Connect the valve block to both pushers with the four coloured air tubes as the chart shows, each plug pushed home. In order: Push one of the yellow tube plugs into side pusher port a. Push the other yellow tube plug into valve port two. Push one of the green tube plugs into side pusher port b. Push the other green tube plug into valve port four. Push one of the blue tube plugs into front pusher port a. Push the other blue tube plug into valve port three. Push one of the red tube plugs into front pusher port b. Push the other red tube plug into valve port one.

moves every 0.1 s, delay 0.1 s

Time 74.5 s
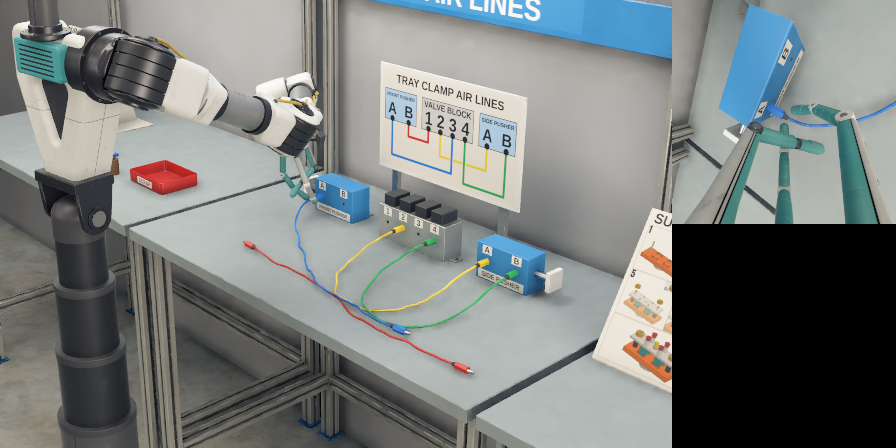C522 R486725866530593522426538444046t500553654i516509699m485509699e475648761

hold
R497491493
R495483484
R497477469500504500500
R501476454500507500500
R505478442500512500500
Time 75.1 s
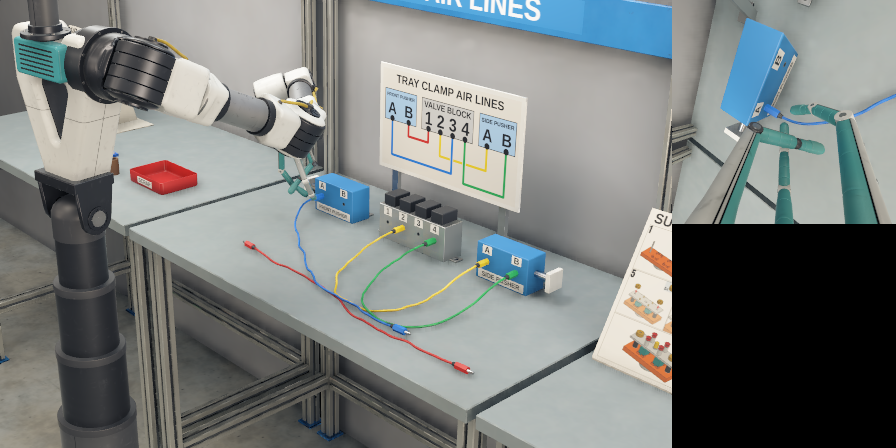C522 R485719858531592522424538447046t500553654i516509699m485509699e481648755

R510481433500515500500
R513484429500518500500
R516487427499519499500
R517490426499520499500
R518492426499521499500
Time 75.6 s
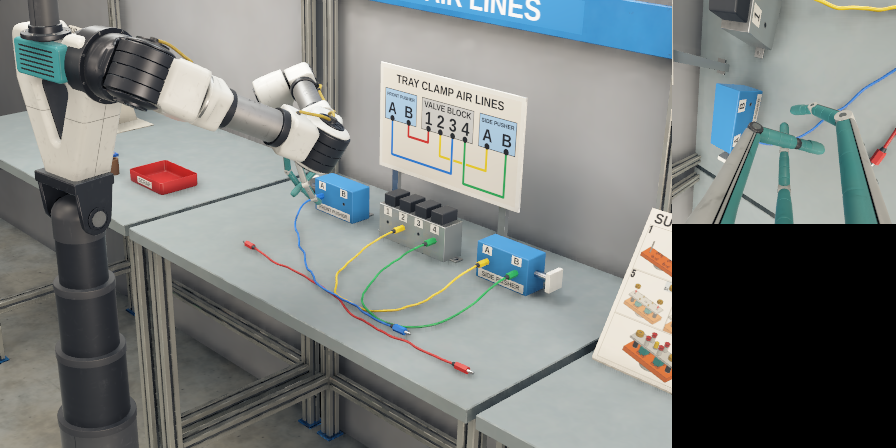C522 R491714831536592515415539465046t500553654i516509699m485509699e492650735

R519493427499522499500e525490450
R520495427499523500500e523487450
R521496427499524499500
R521498427499524500500
R521499427499524499500
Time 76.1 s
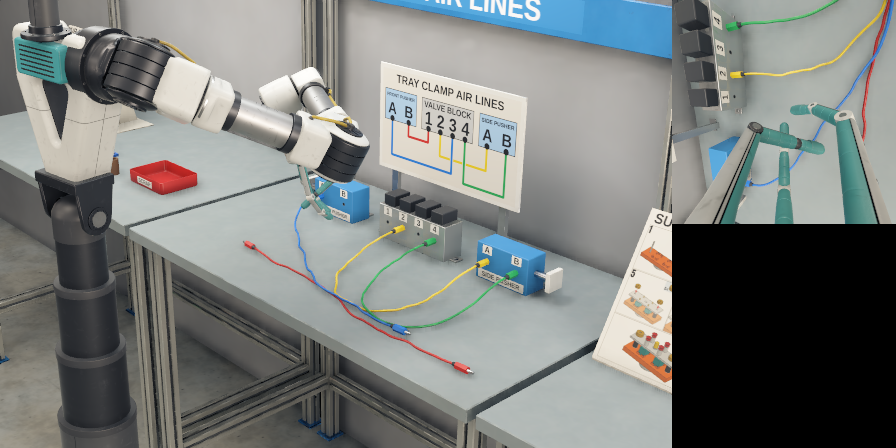C522 R499712802539592504408540492046t500553654i516509699m485509699e500647715

R522500428499524499500
R523501428499524499500
R523501428499524499500
R523503428499524499500
R523504428499524499500
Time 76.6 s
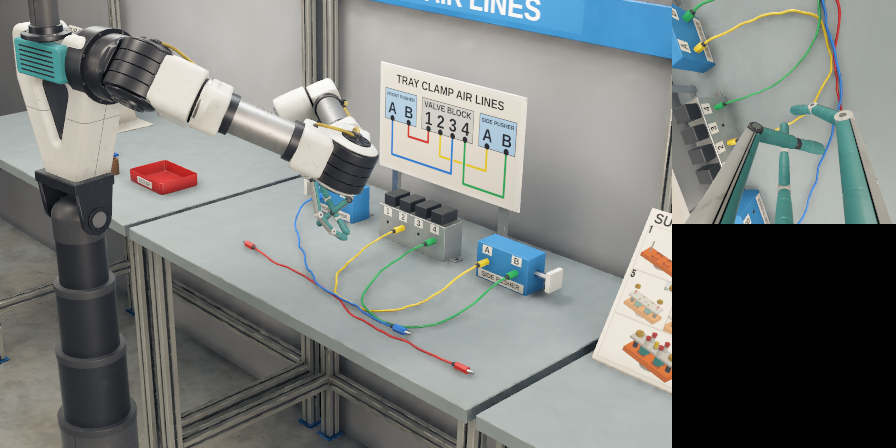C522 R508713773539592491411540521046t500553654i516509699m485509699e503644694

R524505428499523499500
R524506428500522499500
R524507428499522499500
R525508429499521499500
R525511429499520499500
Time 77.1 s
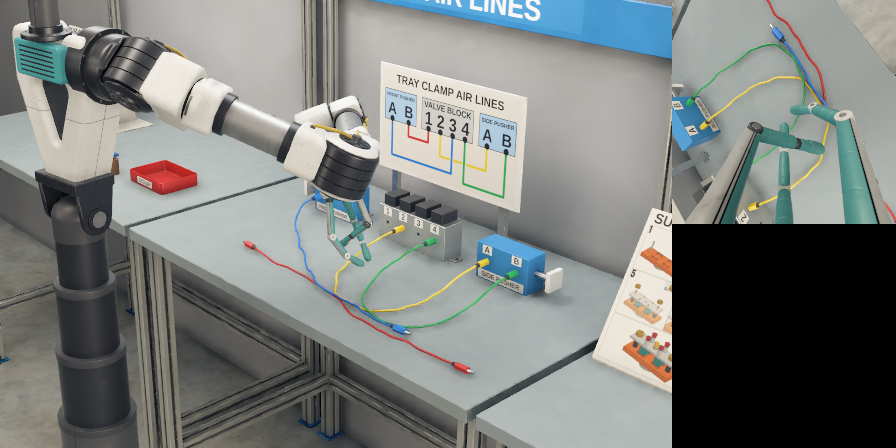C522 R518716744536591479422541546046t500553654i516509699m485509699e501637672

R525513431500519499500
R523516434500517500500
R521519440500515500500
R516521452
R512521464
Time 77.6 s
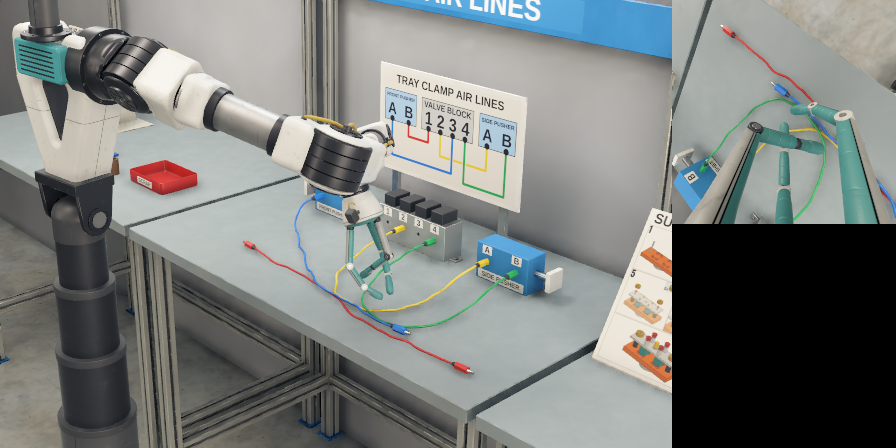C522 R527723719530591471434542562046t500553654i516509699m485509699e498628656

R507516478
R503511489
hold
R499503498
hold
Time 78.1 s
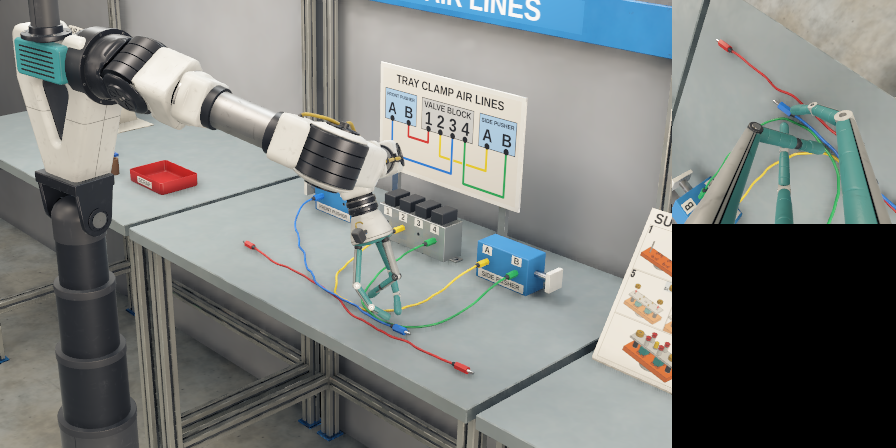C522 R529728713530591471435542563046t500553654i516509699m485509699e497627653

hold
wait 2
R496503499
R495508498
R495513498499501499500
R496515499
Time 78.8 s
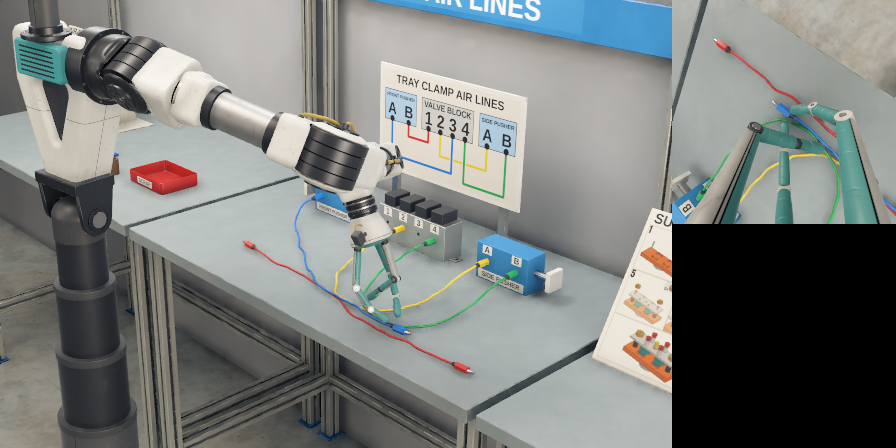C522 R528730713530591471435542563046t500553654i516509699m485509699e497628653

R497514500
R498511500500500500500
R499507500
hold
R499503499
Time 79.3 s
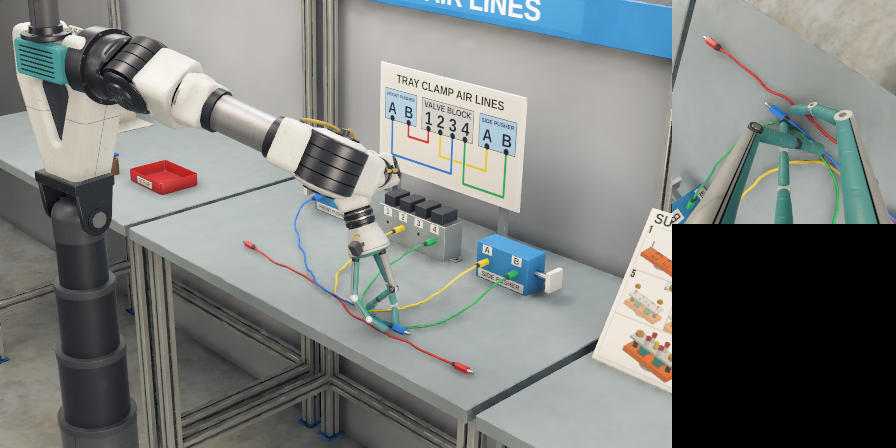C522 R528734713530591470435542563045t500553654i516508699m485508698e496630654

hold
hold
Ri495499501m505499501
Ri481491493m519491493
Ri481491493
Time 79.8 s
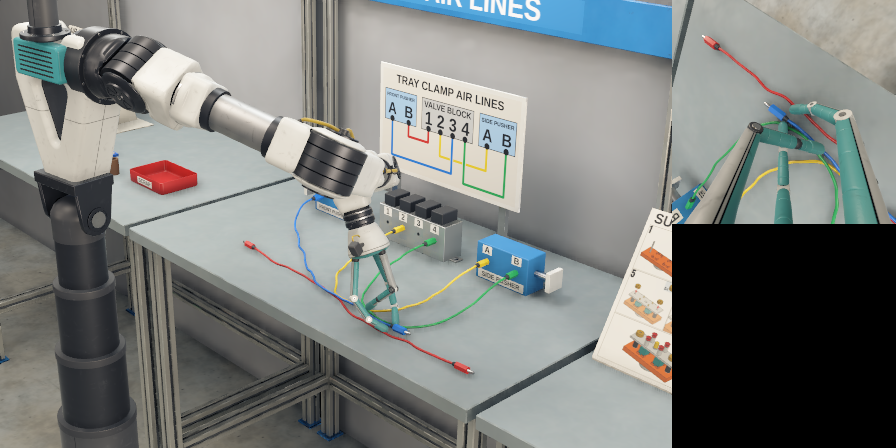C522 R528734713530591470435542563041t500553654i513506699m488505698e496630654

Ri482491492m518491492
Ri480494491m520495491
Ri480497492m520498492
hold
hold
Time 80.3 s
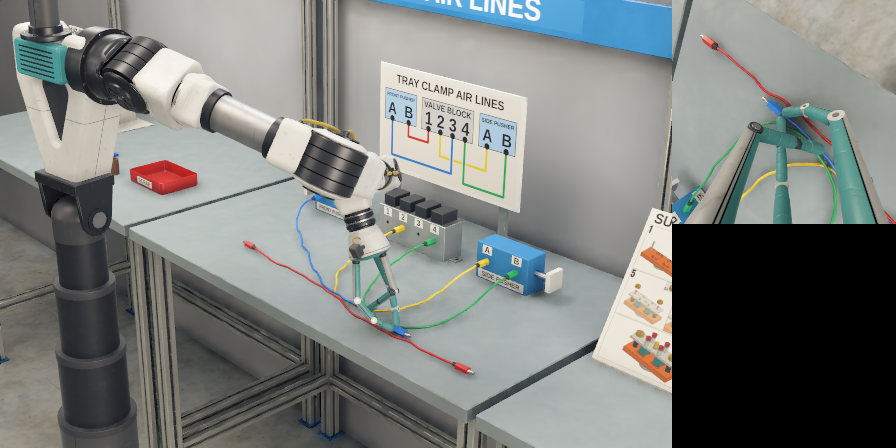C522 R528735712530591470435542563032t500553654i507499696m494498695e496630654

Ri481498492
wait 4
R498498500
hold
hold
R499498500
hold
hold
R499490502
R498481505500498500500
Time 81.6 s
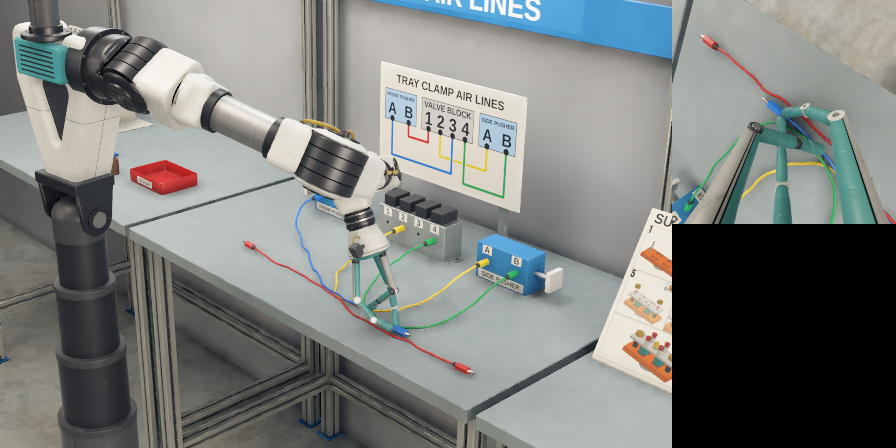C522 R528735713530591470435542563032t500553654i507499696m494498695e496630654

R498471513500493499500
R498465522500487500500
R498465533500481500500
R498469540500477500500
R498474545500475500500
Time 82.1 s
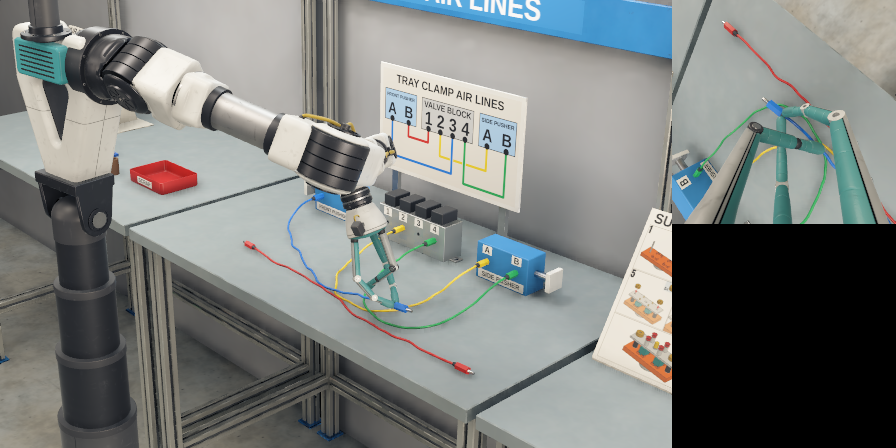C522 R528723722535591476425542551032t500553654i507499696m494498695e498628655

R498479547500474500500
R499484547500473500500
R499487547500473499500
R500490546500473499500
R500492545500473499500
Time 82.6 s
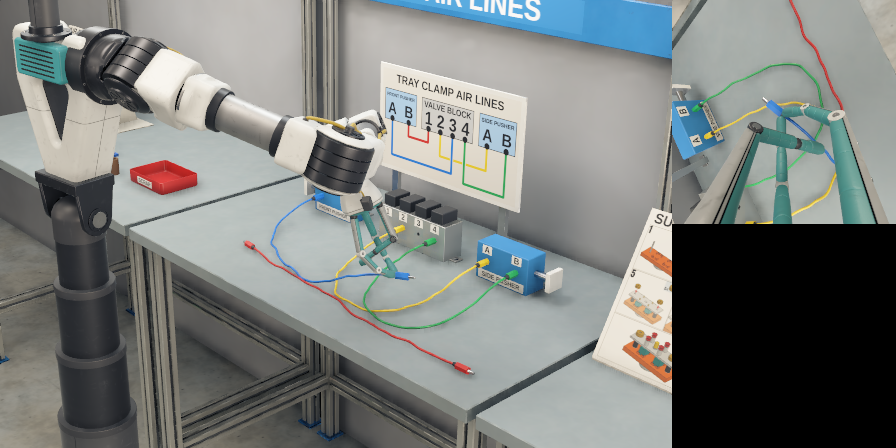C522 R529717741541591489412542522032t500553654i507499696m494498695e500632662

R500494544500473500500
R500495544501473500500
R501497544501473500500
R501498544501473500500
R502499545500473499500
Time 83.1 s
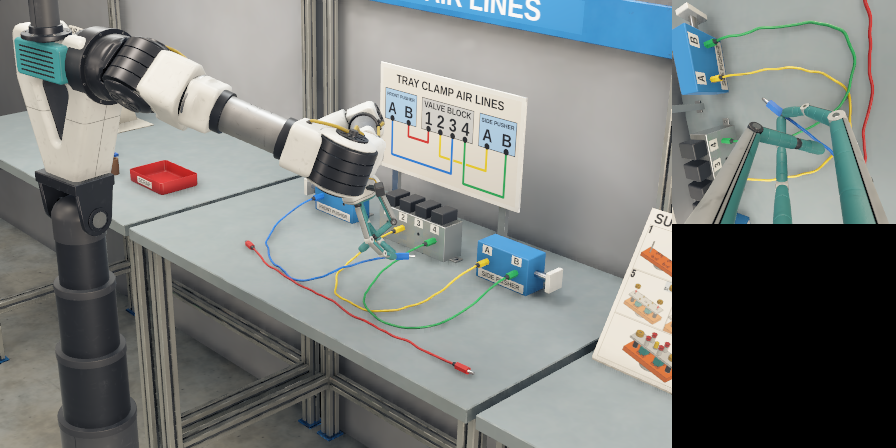C522 R530716759542591505410542489032t500553654i507499696m494498695e501635668

R502501546500473499500e505503518
R503503546500473499500e504505519
R504504547501474500500
R505506548501474500500
R506508550501474500500
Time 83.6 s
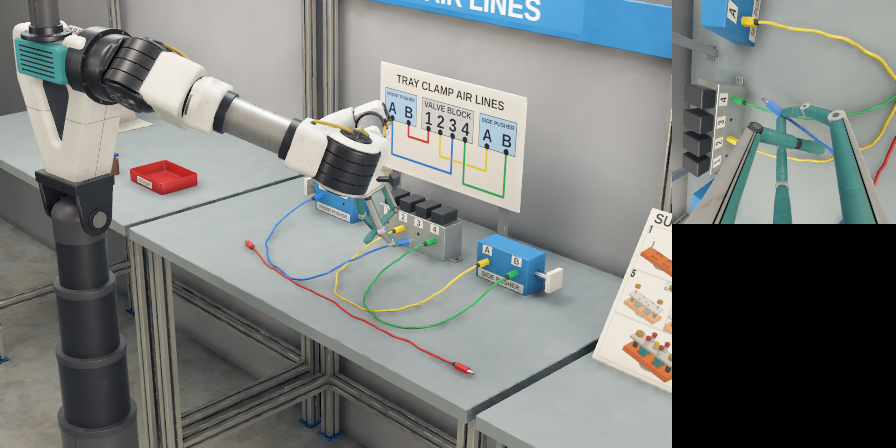C522 R531718778538591519419542458031t500553654i507499696m494498695e503637677

R509511550501474500500
R510514549500477500500
R511516541500483500500
R510516533501489499500
R508512521501494499500
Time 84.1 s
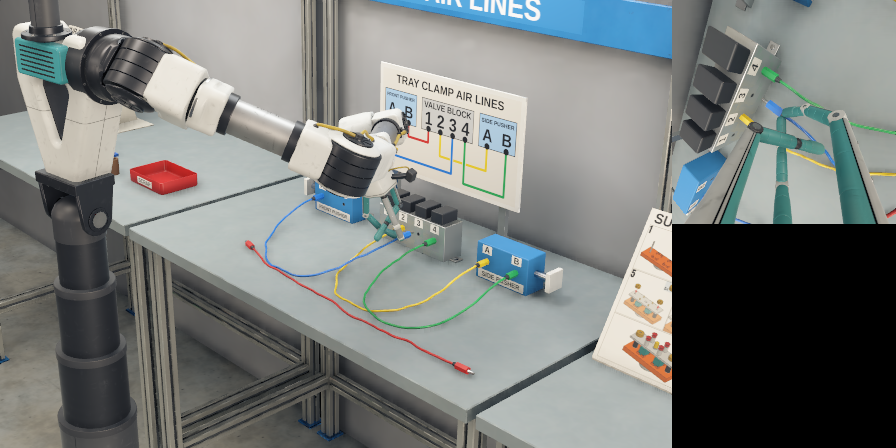C522 R535724796530591528434541438031t500553654i507499696m494499695e503642688

R505508512
hold
R500501502
hold
hold
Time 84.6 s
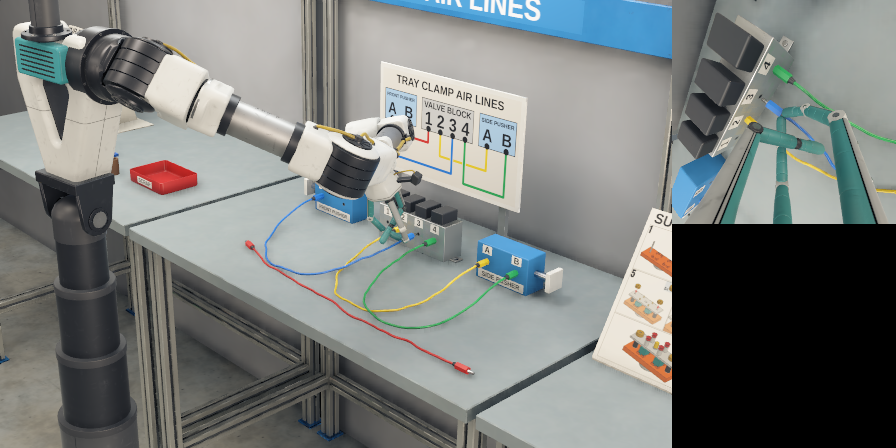C522 R537726800530591530436542436031t500553654i507499696m494499695e503644691

R499499500
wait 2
R499498501497501503500
R500497502495502505500
R500496503495502505500
R501497502
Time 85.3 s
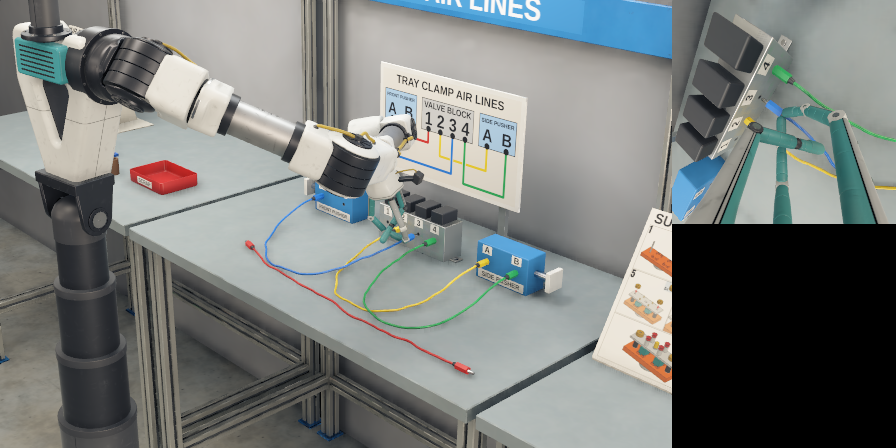C522 R537726800527593526433538436031t500553654i507499696m494499695e503644694

R501497502
R502498502
R502498503
R503498504
R505497506
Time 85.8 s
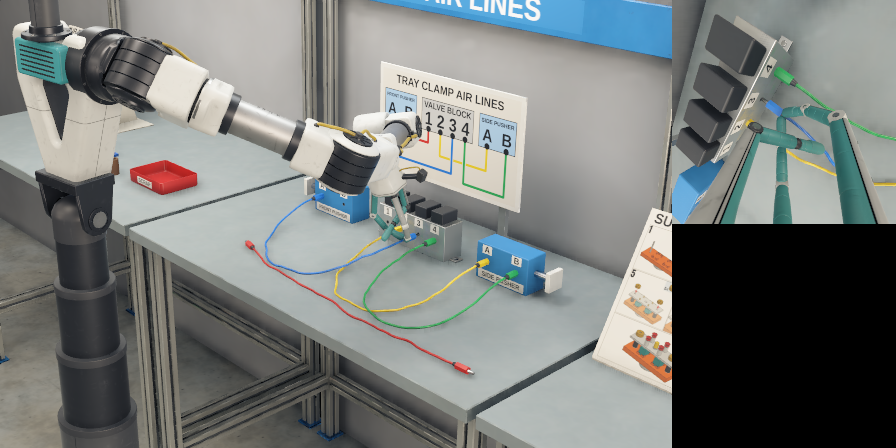C522 R538726801526593525432536436031t500553654i507499696m494499695e503644696

R506496507
R508495509
R509495510
R511495511
R511495511
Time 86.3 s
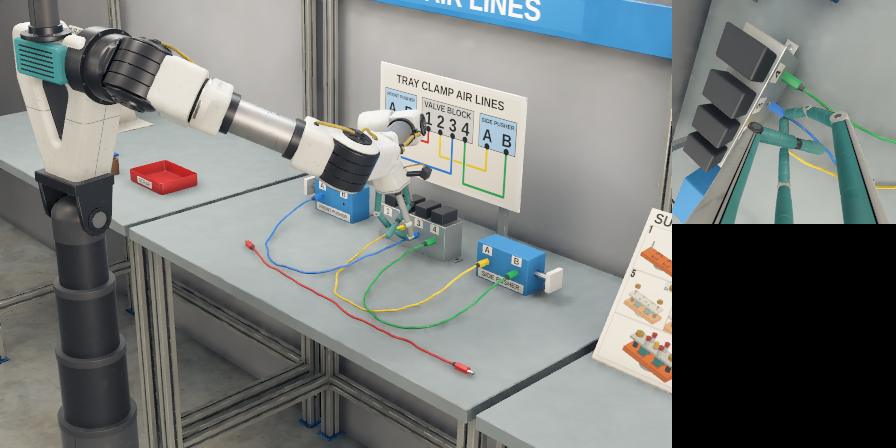C522 R541725803526594524432535435034t500553654i507505696m494505696e503644699

R511494511
R511495511
R510496510i481487491m520486490
R508497508
Ri481487491m520486491
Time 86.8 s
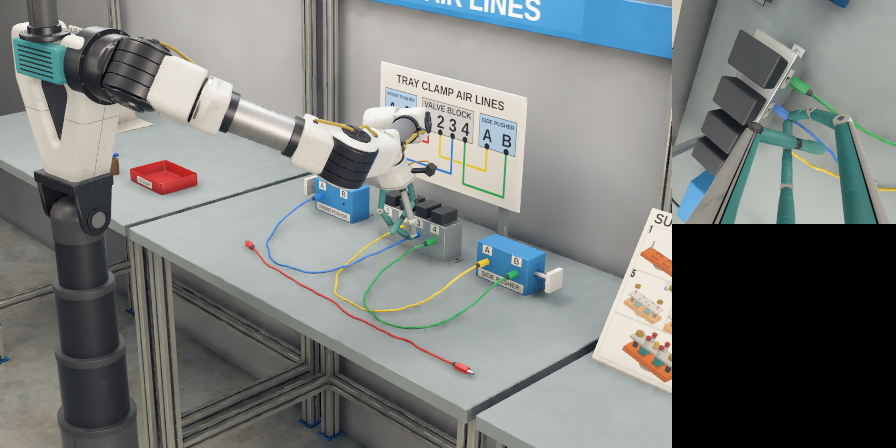C522 R543724805525594523432534435040t500553654i507511697m494511697e503644703

hold
hold
hold
R502499502
R498500499
R494502495
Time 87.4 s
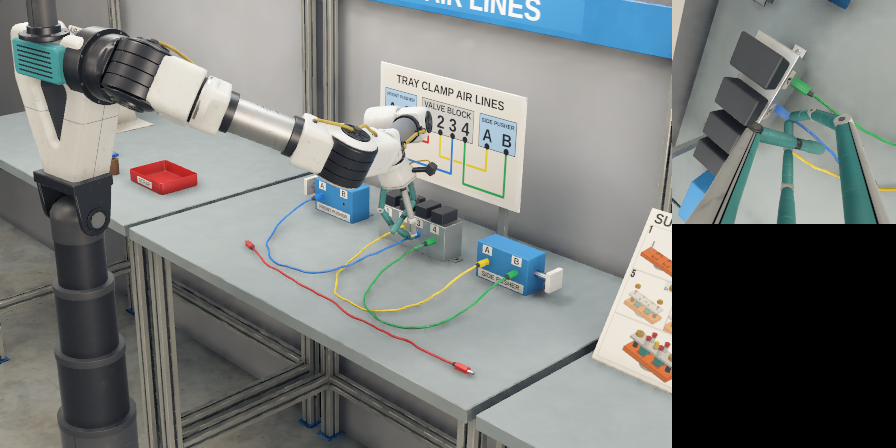C522 R543724805525594524432534435041t500553654i507512697m494512697e503644702

R491502492
R492501493
hold
hold
Ri481496492
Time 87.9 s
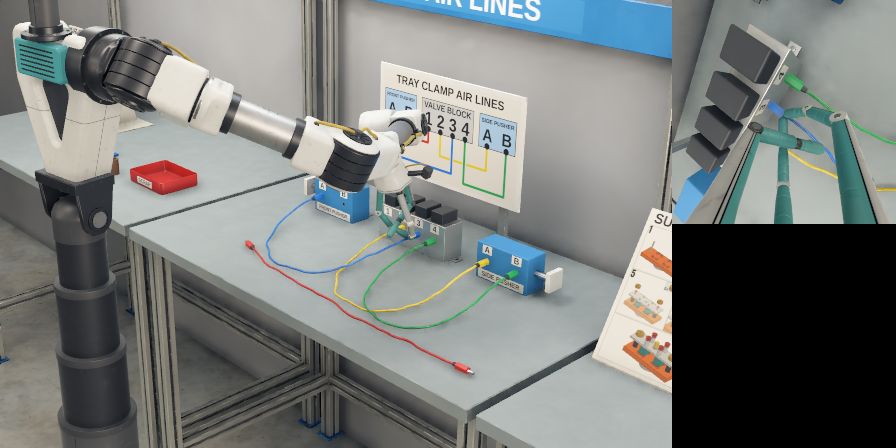C522 R541725803526593525432536436031t500553654i507502696m494501696e503644699

Rm520496492
hold
Ri510506500m490506500
Ri508505498m492505498
Ri508504498m492504498
R498499500i507504501m493504501
